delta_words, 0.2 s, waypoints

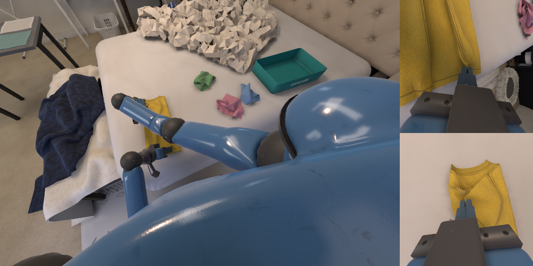R -336 657 529, 11 85 51, 94 -26 24, 3. L -164 669 260, 45 74 50, 88 -47 -9, 2. Base. Camera 691, 0 88 47, 100 0 0

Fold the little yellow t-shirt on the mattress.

R left 1 up 3 near 1 ccw 1 tipleft 1 open 16 L left 8 up 2 near 4 ccw 1 tipleft 1 open 17 B500500500
